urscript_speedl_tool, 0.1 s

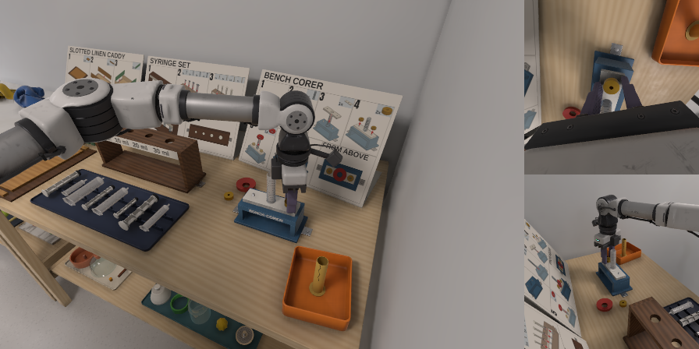R 60 443 486, 1 100 1, 1 1 -100, 34. Base. Camera 529, -1 60 80, 100 1 0

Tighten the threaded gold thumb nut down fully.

speedl(in_tool([0.000, 0.000, 0.000, -0.01, 0.00, -2.07]), a=5)
rq_move(175)
set_base([0.000, 0.000, 0.00])
